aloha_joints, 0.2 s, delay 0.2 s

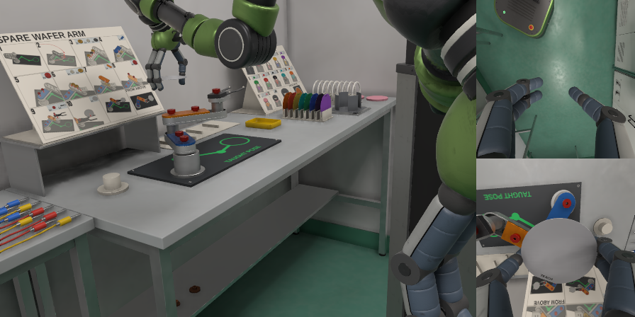R joints 55 16 101 -41 -106 -112, 292 -646 247, 1 1 -100, 75 66 1, 83, tips 0 -49 145, 12 52 146, -12 51 146. L joints 40 -14 131 -38 -100 -121, 259 458 231, 0 0 -100, -37 93 0, 40, tips 0 29 145, 12 -28 146, -12 -28 147. Torso joints 816. Base. Camera 427 594 403, -23 -92 -30, -96 26 -6
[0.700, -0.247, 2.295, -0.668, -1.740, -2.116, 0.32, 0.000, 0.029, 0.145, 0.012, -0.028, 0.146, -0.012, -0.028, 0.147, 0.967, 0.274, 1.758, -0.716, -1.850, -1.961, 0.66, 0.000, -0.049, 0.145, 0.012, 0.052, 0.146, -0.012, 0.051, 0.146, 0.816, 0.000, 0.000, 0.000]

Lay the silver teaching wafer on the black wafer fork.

[0.698, -0.246, 2.294, -0.669, -1.741, -2.115, 0.32, 0.000, 0.030, 0.145, 0.012, -0.028, 0.146, -0.012, -0.028, 0.147, 1.194, 0.396, 1.589, -0.741, -1.887, -1.837, 0.54, 0.000, -0.045, 0.145, 0.012, 0.049, 0.147, -0.012, 0.049, 0.146, 0.816, 0.000, 0.000, 0.000]
